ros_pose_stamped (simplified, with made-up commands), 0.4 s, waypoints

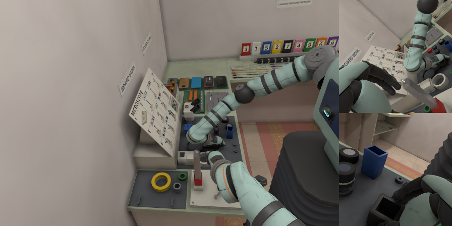R 414 -255 827, 0 -41 -91, -100 1 0, 30, tips 13 18 104, 18 60 105, 4 61 105. L 441 128 1126, 9 -26 -96, -31 91 -27, 40, tips 13 -13 104, 17 -66 106, 4 -66 105. Base. Camera 468 537 1681, 16 -77 -62, -99 -11 -12
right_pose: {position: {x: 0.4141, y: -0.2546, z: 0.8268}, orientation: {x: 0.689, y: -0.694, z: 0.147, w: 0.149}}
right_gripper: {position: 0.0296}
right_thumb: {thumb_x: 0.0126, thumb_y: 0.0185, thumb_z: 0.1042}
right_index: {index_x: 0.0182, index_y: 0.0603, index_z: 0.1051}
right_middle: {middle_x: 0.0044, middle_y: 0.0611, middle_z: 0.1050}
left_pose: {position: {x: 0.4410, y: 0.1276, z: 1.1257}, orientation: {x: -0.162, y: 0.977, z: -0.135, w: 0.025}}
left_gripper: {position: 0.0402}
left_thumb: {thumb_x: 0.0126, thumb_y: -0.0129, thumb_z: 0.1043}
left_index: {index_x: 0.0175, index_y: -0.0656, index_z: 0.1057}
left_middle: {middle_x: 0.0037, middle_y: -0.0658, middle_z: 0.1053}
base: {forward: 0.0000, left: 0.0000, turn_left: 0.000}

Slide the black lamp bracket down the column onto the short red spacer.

right_pose: {position: {x: 0.4162, y: -0.2486, z: 0.8658}, orientation: {x: 0.662, y: -0.720, z: 0.141, w: 0.155}}
right_gripper: {position: 0.0147}
right_thumb: {thumb_x: 0.0205, thumb_y: 0.0681, thumb_z: 0.0721}
right_index: {index_x: 0.0164, index_y: 0.0235, index_z: 0.0861}
right_middle: {middle_x: 0.0043, middle_y: 0.0391, middle_z: 0.0959}
left_pose: {position: {x: 0.4409, y: 0.1274, z: 1.1257}, orientation: {x: -0.162, y: 0.977, z: -0.135, w: 0.025}}
left_gripper: {position: 0.0401}
left_thumb: {thumb_x: 0.0125, thumb_y: -0.0125, thumb_z: 0.1050}
left_index: {index_x: 0.0175, index_y: -0.0654, index_z: 0.1057}
left_middle: {middle_x: 0.0040, middle_y: -0.0660, middle_z: 0.1053}
